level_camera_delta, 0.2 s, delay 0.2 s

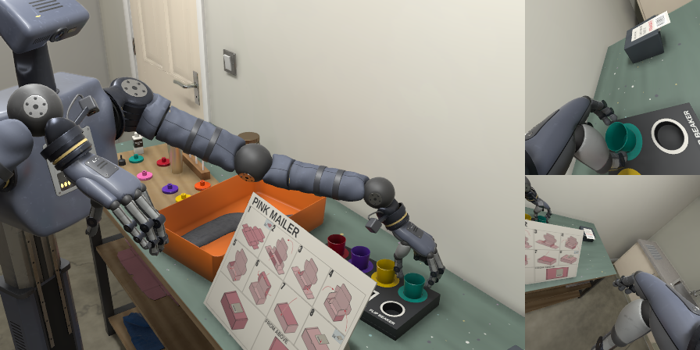R -215 463 740, 0 100 0, 96 0 -28, 96, tips 15 -12 123, 21 106 124, 4 106 125, -13 107 122, -28 104 102. L 344 818 1100, 1 100 0, -90 1 44, 53, tips 14 -13 124, 24 -80 125, 6 -81 125, -10 -40 61, -22 -40 55. Base. Camera 1783, -1 44 90, 100 2 0

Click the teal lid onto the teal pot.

R500500500500500500500 L468445539500483500501t500500500i500500500m500500500r500500502l501501504 B500500500
